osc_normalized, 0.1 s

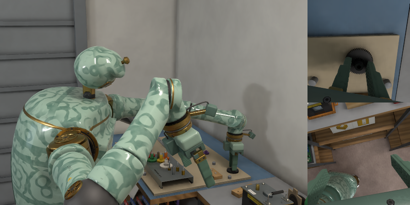R 399 -293 316, 39 14 -91, 34 -94 0, 110. L 643 361 38, 0 1 -100, 9 -100 -1, 27. Base. Camera 292 -1085 680, 0 97 -24, 100 0 0

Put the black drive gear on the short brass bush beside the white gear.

[0.000, 0.000, 0.000, 0.000, 0.000, 0.000, -1.00, -0.001, -0.001, -0.007, 0.000, 0.000, 0.000, 0.51, 0.000, 0.000, 0.000]
